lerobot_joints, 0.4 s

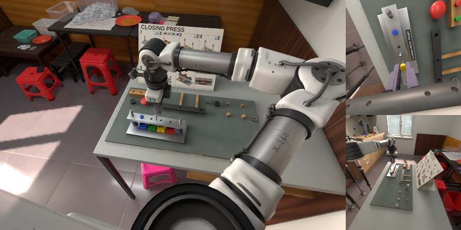R joints 35 105 -88 120 -76 84 -10, 611 187 952, 1 1 -100, 100 10 1, 13. Torso joints 628. Base. Camera 242 22 1414, 60 18 -78, 29 -96 0
{"j1.pos": 34.8, "j2.pos": 104.9, "j3.pos": -87.8, "j4.pos": 120.4, "j5.pos": -76.4, "j6.pos": 83.9, "j7.pos": -10.4, "grip.pos": 12, "t1.pos": 628.4, "forward.pos": 0.0, "left.pos": 0.0, "turn_left.pos": 0.0}

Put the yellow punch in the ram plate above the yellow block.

{"j1.pos": 35.5, "j2.pos": 103.7, "j3.pos": -89.8, "j4.pos": 122.0, "j5.pos": -78.2, "j6.pos": 82.7, "j7.pos": -9.9, "grip.pos": 8, "t1.pos": 628.4, "forward.pos": 0.0, "left.pos": 0.1, "turn_left.pos": 0.0}
